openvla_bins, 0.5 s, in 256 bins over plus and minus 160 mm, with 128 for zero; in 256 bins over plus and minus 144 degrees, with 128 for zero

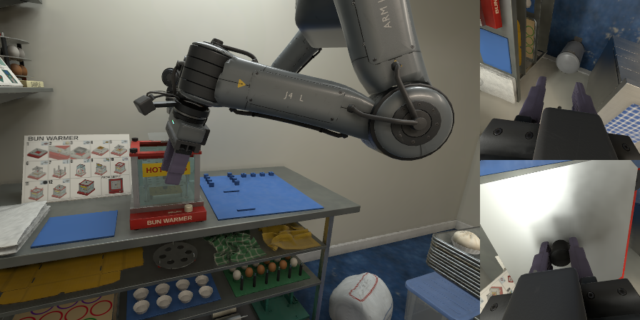R -263 -113 1045, -3 97 24, 36 24 -90, 29. L -144 25 541, -37 86 35, 39 48 -78, 42. Base. Camera 482, 5 -97 -25

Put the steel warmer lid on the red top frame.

103 138 115 128 128 128 4 128 128 128 128 128 128 113 128 128 128
